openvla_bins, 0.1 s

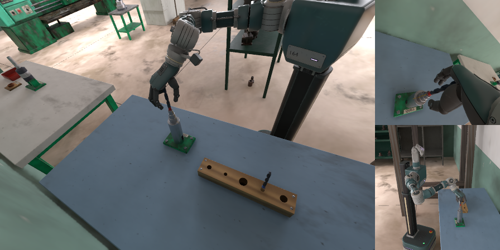R -72 -83 621, 11 67 74, -89 40 -23, 45, tips 15 17 125, 23 76 126, 6 77 126, -10 40 66, -21 39 60. Base. Camera 1431, -13 -65 -75

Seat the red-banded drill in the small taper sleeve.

126 120 118 128 128 128 120 128 128 128 128 128 128 128 128 128 128 128 128 128 128 128 128 128 128
